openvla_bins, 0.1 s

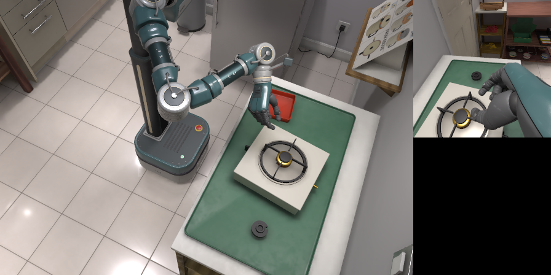R 224 -50 1132, 51 70 50, -54 71 -45, 14, tips 15 26 124, 15 67 125, 6 44 74, -10 40 66, -21 39 60. Base. Camera 1216, 3 -52 -85

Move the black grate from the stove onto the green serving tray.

128 130 130 128 128 128 38 128 128 128 128 128 128 128 128 128 128 128 128 128 128 128 128 128 128
